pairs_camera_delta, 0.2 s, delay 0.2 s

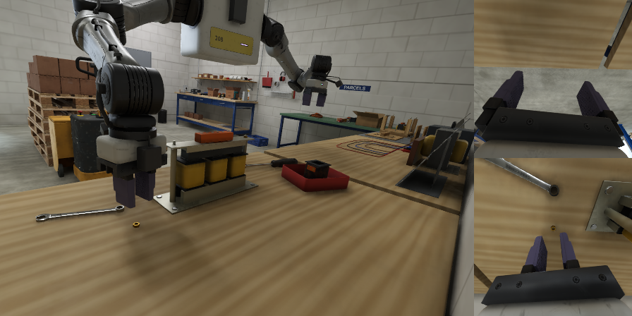R -175 63 409, -10 96 28, 52 -19 84, 26. L 358 -255 1110, -10 96 27, -81 8 -58, 94. Base. Camera 252, 10 -96 -27

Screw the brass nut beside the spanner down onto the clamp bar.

R: position x=-3 y=+29 z=+7 rotation rx=-0.4 ry=-0.1 rz=+0.1 | L: position x=+0 y=+0 z=+0 rotation rx=+0.0 ry=+0.0 rz=+0.0 | base forward=+0 left=+0 turn_left=+0.0
